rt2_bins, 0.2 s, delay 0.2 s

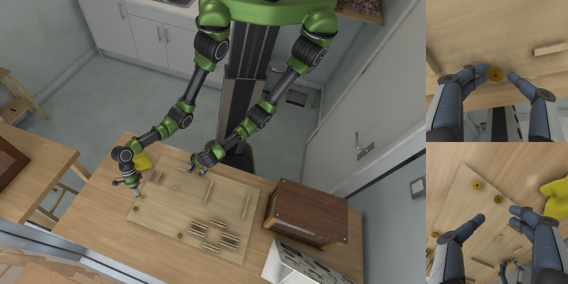R 559 -569 956, 0 0 -100, -92 -39 0, 41, tips 0 -30 145, 12 29 146, -12 29 146. L 397 -271 847, 0 0 -100, -61 -80 0, 36, tips 0 27 145, 12 -26 147, -12 -26 147. Base. Camera 979 -257 2038, -55 5 -83, 0 100 6

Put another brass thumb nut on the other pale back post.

0 128 128 128 128 128 128 171 128 128 128 128 128 128 128 128 128 128 128 128 128 128 128 213 128 124 128 128 130 128 128 132 128 128 128 128
